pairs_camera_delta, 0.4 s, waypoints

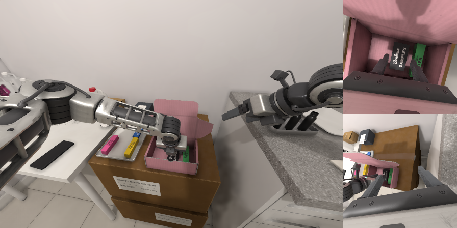R 229 14 391, -30 30 91, 96 9 28, 95. L 8 163 516, 6 57 82, 99 8 -13, 58. Base. Camera 1206, 0 -83 -55

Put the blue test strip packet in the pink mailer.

R: position x=+0 y=+0 z=+0 | L: position x=-61 y=-46 z=-29 rotation rx=-0.8 ry=-0.1 rz=+0.1 | base forward=+0 left=+0 turn_left=+0.0
